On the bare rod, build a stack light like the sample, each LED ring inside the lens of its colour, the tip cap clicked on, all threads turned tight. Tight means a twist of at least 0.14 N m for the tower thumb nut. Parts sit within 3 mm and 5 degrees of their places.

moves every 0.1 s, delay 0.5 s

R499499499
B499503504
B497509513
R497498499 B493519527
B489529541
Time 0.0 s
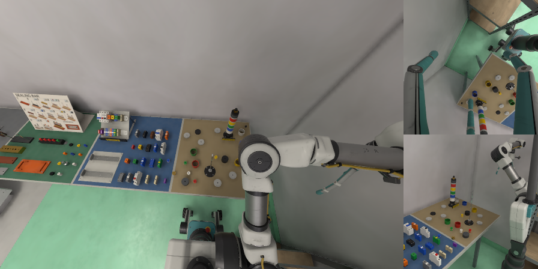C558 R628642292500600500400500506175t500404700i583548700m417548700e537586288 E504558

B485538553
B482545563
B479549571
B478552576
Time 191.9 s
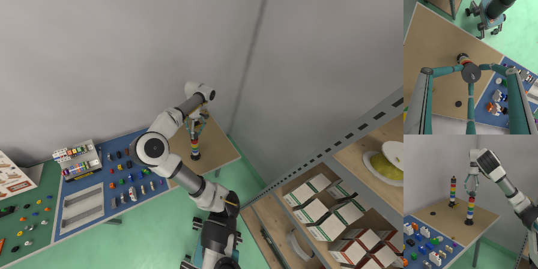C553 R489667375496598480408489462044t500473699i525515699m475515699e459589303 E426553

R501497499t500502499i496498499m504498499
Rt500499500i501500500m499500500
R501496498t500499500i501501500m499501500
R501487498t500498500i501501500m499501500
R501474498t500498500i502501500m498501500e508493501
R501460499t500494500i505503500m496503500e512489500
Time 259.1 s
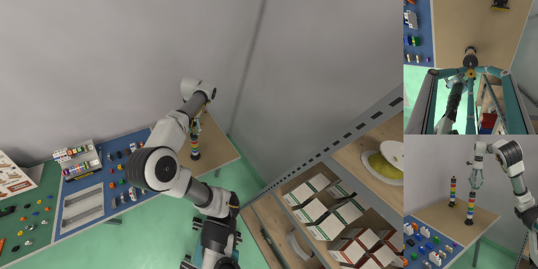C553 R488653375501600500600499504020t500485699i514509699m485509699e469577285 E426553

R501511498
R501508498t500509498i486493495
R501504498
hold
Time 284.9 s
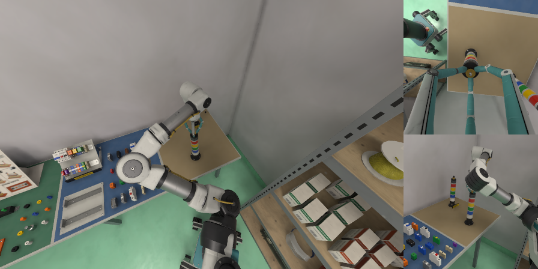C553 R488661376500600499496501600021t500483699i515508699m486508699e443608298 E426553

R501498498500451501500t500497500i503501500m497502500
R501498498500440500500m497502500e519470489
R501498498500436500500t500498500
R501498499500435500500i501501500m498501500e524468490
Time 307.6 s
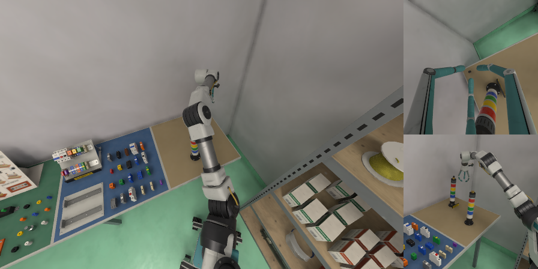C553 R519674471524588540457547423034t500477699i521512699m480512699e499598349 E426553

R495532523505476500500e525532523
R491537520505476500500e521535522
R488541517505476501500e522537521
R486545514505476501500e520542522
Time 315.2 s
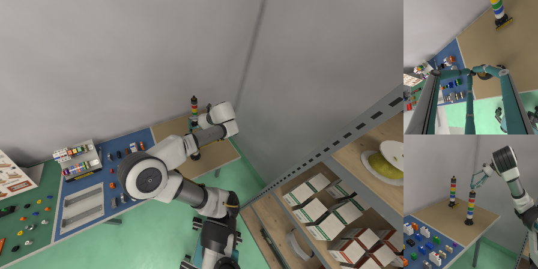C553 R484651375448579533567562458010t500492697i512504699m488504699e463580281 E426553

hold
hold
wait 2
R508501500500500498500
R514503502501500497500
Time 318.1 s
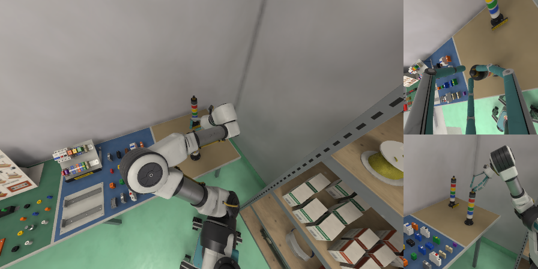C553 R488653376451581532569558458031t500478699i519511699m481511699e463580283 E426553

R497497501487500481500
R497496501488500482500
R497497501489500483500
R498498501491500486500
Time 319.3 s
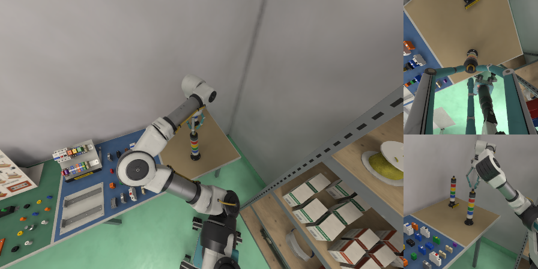C553 R489651375497600502585504447031t500478699i519511699m481511699e451593291 E426553

Rt500505500i496498500m504498500
Rt500505500i496498500m504498500
Rt500505500i496498500m504498500
Rt500505500i496497500m504498500
Rt500505500i496497500m504498500
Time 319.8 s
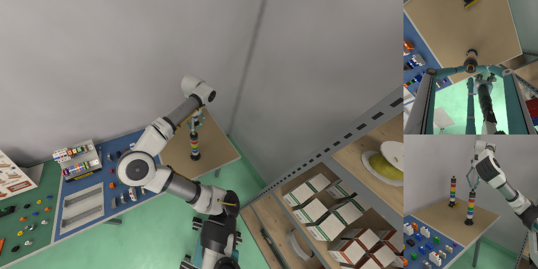C553 R489651375497600502585504448024t500482699i516510699m484509699e451593291 E426553

Rt500505500i496497500m504498500
Rt500505500i496498500m504498500
Rt500505500i496498500m504497500
Ri496498500m504497500
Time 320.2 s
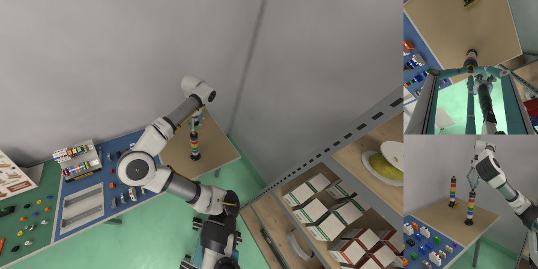C553 R489651376497600502585504448013t500488699i512507699m488507699e451593291 E426553

R501499498i495497500m504497500
R501503498t500505498i495496498m505497498
R501507498500499501500t500507498i493496497m507496497
R500510499
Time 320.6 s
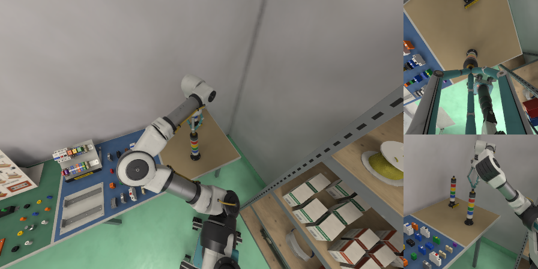C553 R489651376497600502585504448000t500495700i506504700m494504700e451593291 E426553

R500510499
R501510498t500510496i488492494m512492494
R501513498t500521491i474484486m526484486
R502513498i475484486m525484486
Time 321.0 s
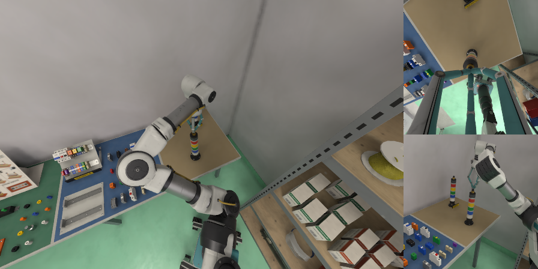C553 R489653375496600502585504448000t500496700i505503700m495504700e451594291 E426553

Rt500515494i482488491m518488491
R501512499t500509497i489492495m511492495
Rt500507498i491494496m509494496
hold
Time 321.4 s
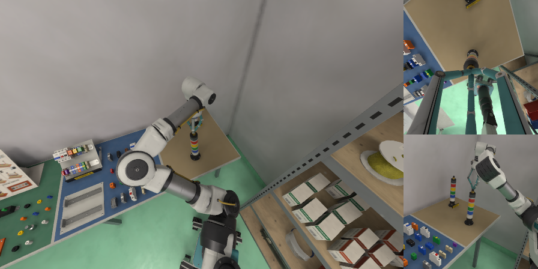C553 R488654377495600503586506449000t500497698i505504699m496504699e451594292 E426553

R501511499m509493497
R502508499t500501500i496496498m504496498
R502505499t500491501i505501500m495501500
R502501499t500484501i511505500m488505500
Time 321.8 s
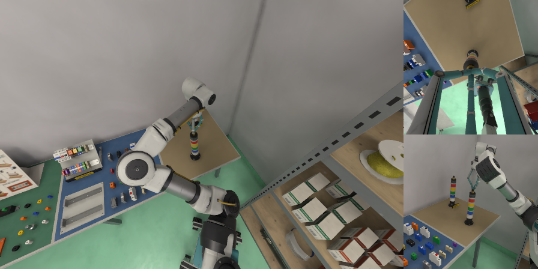C553 R488654377495600503586506449000t500497698i505504699m495504699e450594293 E426553

R501497499t500482503i511505501
R500492499t500481504
R501489498t500496500
R501490497501500500500t500501500
R501495497
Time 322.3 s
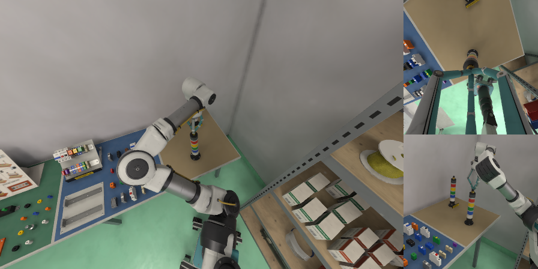C553 R489655376496600502585505448015t500487698i512507699m487507699e451594293 E426553

R500500498
R501505498
R501508498
R501510498
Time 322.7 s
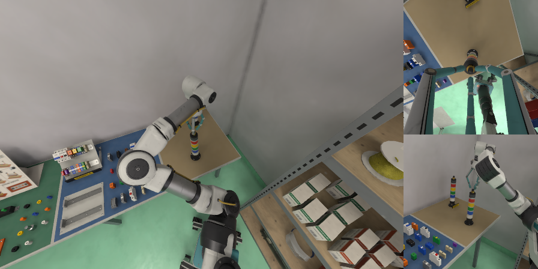C553 R489652376496600502585505448027t500479699i517510700m483510699e452593291 E426553

R501510498
R501509499
hold
hold
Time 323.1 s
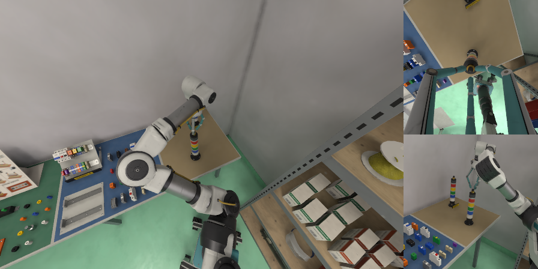C553 R489654375496600503585505448026t500480700i517510700m483510699e451594291 E426553

hold
hold
Rt500506500i495497500m504498501
hold
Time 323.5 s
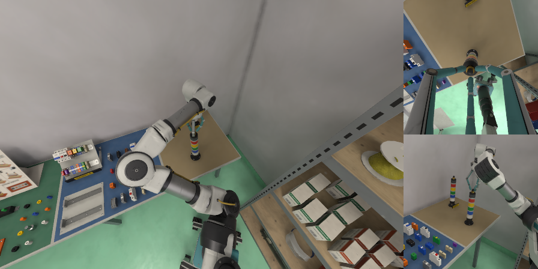C553 R489657375496600503585505448026t500480700i517510700m483510699e450595291 E426553

Rt500506500i495497500m504498500
Rt500503499i496498499m504498499
hold
R501497498i500500499m501499500
R501496498t500502500
R501495498i499499500m502499500
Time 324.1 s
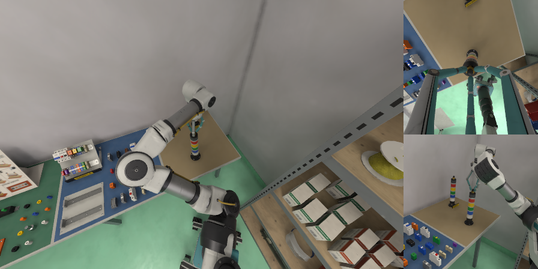C553 R489657376496600503585505448016t500485700i512507700m487508700e450595291 E426553

Rt500503499i497498500m503498499
hold
Rt500502499m502499499
Ri498499499m501499499
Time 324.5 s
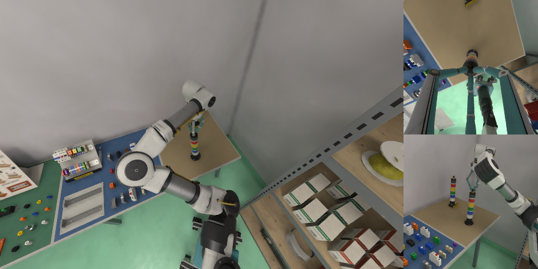C553 R489657375496600503585505448014t500486700i511507699m488507700e450595291 E426553

Rm502499499
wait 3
R501497499t500501500i499499500m501499500
Rt500501500i499500500m500499500
Rt500499500i501501500m499501500
R501497498t500498500i502501500m499501500
R501496498t500497500i503501500m498501500
R501494498t500496500i505503500m496502500
R500491499t500491500i509505500m491505500
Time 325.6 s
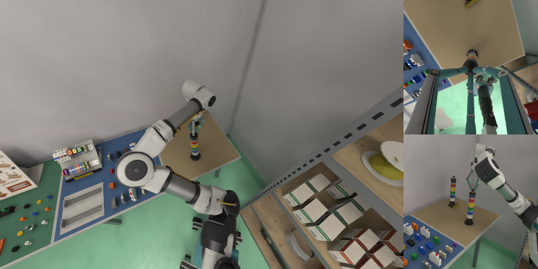C553 R489656375496600503586505448014t500485700i511506700m489506700e450595291 E426553

R500487499t500487500i512507500m488507500
R501477499t500484500i514508500m486509500
R502468499t500484500i515509500m485509500
R506461500t500484500i515509500m485509500
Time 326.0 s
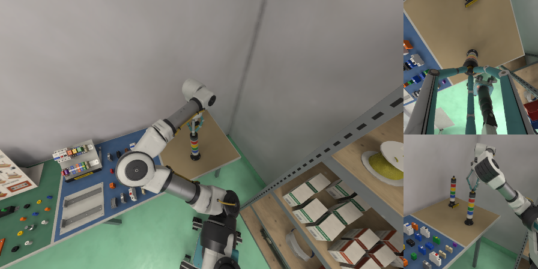C553 R489655375496600503585505448021t500482700i514508700m486508700e451594291 E426553

R511460503t500485500i514508500m486508500
R522465508
R532472513
R540480517
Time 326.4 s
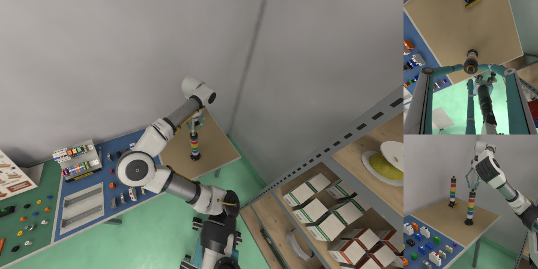C553 R489650376496600503585505448053t500466700i528516700m472516700e453592291 E426553

R542486518
R536490516
R527493511
R516495505
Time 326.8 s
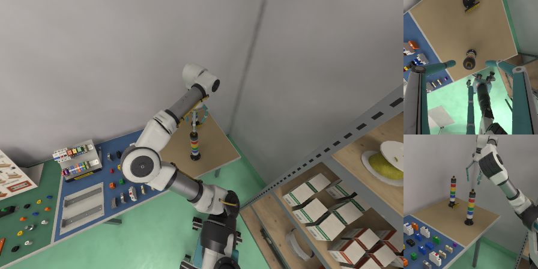C553 R493638378496600503585505448088t500449700i543525700m456525700e459587295 E426553

R507496501
hold
hold
hold
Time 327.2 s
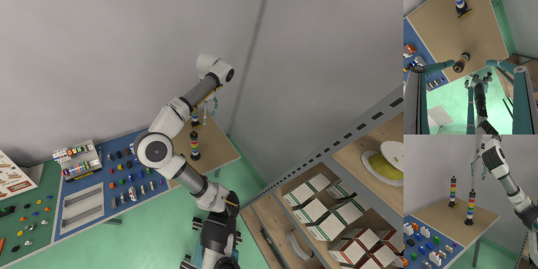C553 R507633384496600502585505448089t500448700i544526700m456526700e467582303 E426553

hold
hold
hold
hold
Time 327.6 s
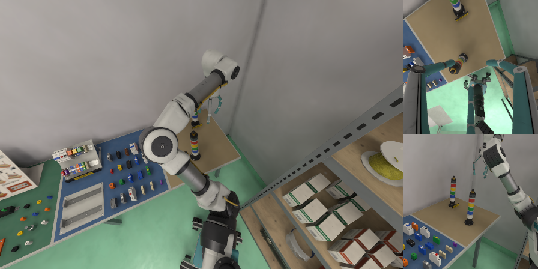C553 R509632385496600503585505448089t500448700i544526700m456526700e468582304 E426553

hold
hold
hold
hold
